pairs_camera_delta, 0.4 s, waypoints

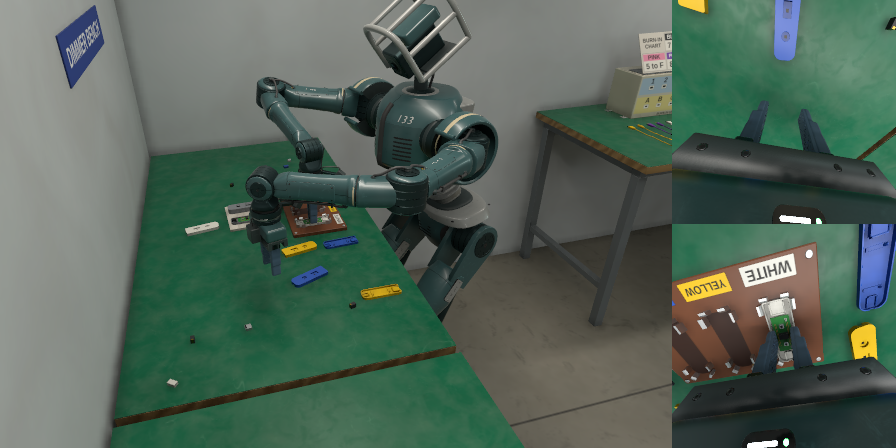R -69 -21 1492, 2 87 50, 26 48 -84, 19. L -150 94 1178, 2 86 50, 48 43 -76, 43. Base. Camera 1560, -2 -86 -50

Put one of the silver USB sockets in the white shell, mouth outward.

R: position x=-1 y=-8 z=-4 rotation rx=+0.0 ry=+0.0 rz=+0.1 grip=+8 | L: position x=+0 y=+0 z=+0 | base forward=+0 left=+0 turn_left=+0.0
